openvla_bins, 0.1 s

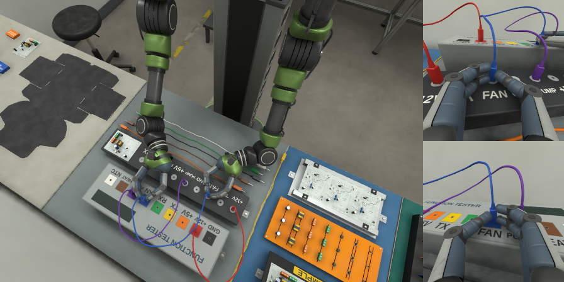R -206 169 687, -28 90 -34, -96 -28 7, 5, tips 0 -11 143, 12 12 146, -12 11 146. L -5 171 741, -60 75 -27, -80 -54 27, 5, tips 0 10 142, 12 -12 146, -12 -12 146. Base. Camera 796, -1 -42 -91

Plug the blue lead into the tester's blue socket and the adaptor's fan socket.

128 128 127 128 128 128 0 128 117 137 128 138 135 128 138 135 128 128 127 128 128 128 0 128 137 136 128 118 134 128 118 134 128 128 128
